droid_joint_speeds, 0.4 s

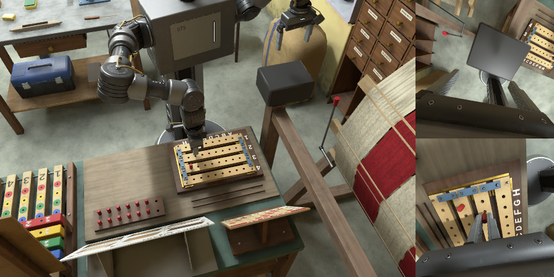R joints 107 23 -115 110 -68 8 97, 489 -173 90, 0 0 -100, -98 19 0, 12. L joints 156 32 -123 115 -76 51 161, 409 264 395, 0 0 -100, -2 -100 0, 110. Torso joints 681. Base. Camera 1230 -435 1129, -58 25 -78, 42 91 -2

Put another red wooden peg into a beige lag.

[-0.07, -0.01, -0.02, -0.01, 0.02, -0.07, 0.00, 0.94, 0.00, 0.00, 0.00, 0.00, 0.00, 0.00, 0.00, 0.00, 0.000, 0.000, 0.000, 0.000]
